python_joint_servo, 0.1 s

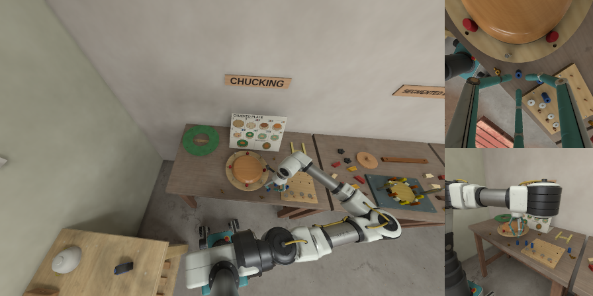R joints 88 95 -88 127 -92 87 -64, 321 -377 73, 0 0 -100, 11 -99 0, 36, tips 0 -24 200, 21 12 199, -21 12 200. Torso joints 330. Base. Head -10 58. Camera 87 -23 1006, 52 -9 -85, -17 -98 -1
arm.servo_j([1.543, 1.654, -1.541, 2.212, -1.601, 1.527, -1.122])
arm.gripper.move(0.036)
arm.move_thumb(0.000, -0.024, 0.200)
arm.move_index(0.021, 0.012, 0.199)
arm.move_middle(-0.021, 0.012, 0.200)
torso.move(0.330)
base.move(0.000, 0.000, 0.000)
head.move(-0.174, 1.012)

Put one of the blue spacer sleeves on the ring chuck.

arm.servo_j([1.511, 1.649, -1.569, 2.207, -1.635, 1.477, -1.120])
head.move(-0.173, 1.012)
